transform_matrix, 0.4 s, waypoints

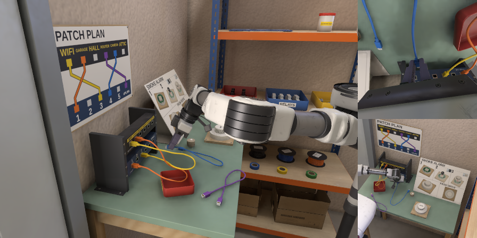R 787 -36 974, 44 15 -89, -33 94 0, 12. Camera 476 733 1407, 32 -87 -37, -94 -35 0
matrix: -0.838 -0.327 0.436 0.787 -0.293 0.945 0.147 -0.036 -0.460 -0.005 -0.888 0.974; gripper: 0.012

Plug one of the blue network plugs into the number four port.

matrix: -0.881 -0.079 0.467 0.786 -0.072 0.997 0.033 0.032 -0.468 -0.005 -0.883 1.000; gripper: 0.000
